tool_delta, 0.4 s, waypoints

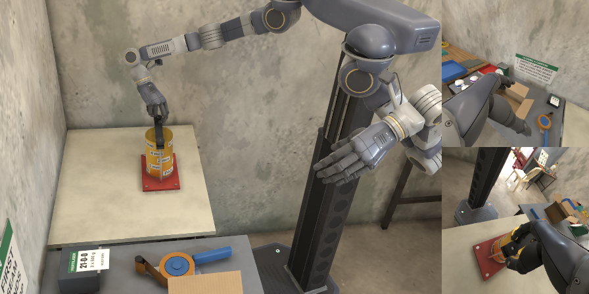R -181 918 1428, 0 100 0, 73 0 -68, 41, tips 15 19 124, 23 75 126, 6 75 125, -10 40 66, -21 39 59. L 275 580 777, -65 71 27, 49 11 87, 96, tips 15 12 123, 21 -106 124, 4 -106 125, -13 -107 122, -28 -104 102. Base. Camera 1132, 4 59 81, 100 -7 0

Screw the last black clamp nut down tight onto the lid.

R501500500500500500498t500503500i500497499m500498500r500500500l500500500 L500501499500500500500t500500500 B500500500
